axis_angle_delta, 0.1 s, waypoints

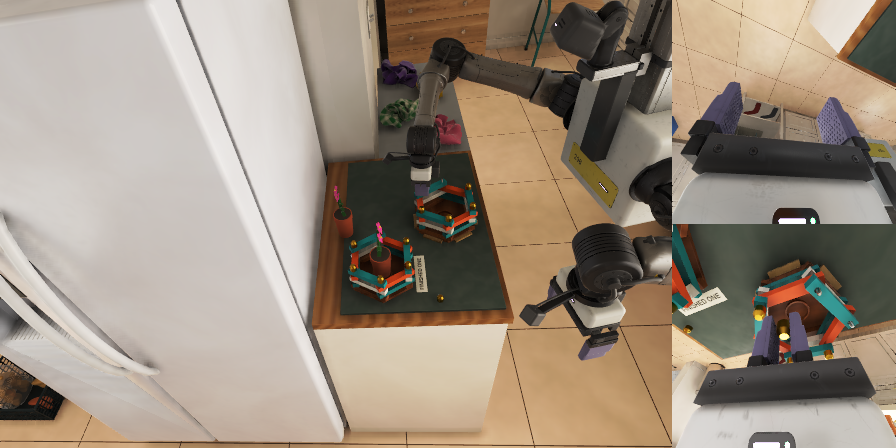R 515 -124 156, 0 0 -100, -37 -93 0, 17. L 429 475 347, 0 0 -100, 0 -100 0, 94. Base. Camera 778 807 1036, 1 -70 -71, -98 15 -15

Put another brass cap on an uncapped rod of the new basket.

right position: -0.4 -3.9 -0.4; rotation: -0.84 0.54 -0.10 0.2; gripper: 0.0
left position: 0.0 0.0 0.0; rotation: 0.86 0.50 0.08 0.1
base: 0.0 0.0 0.0
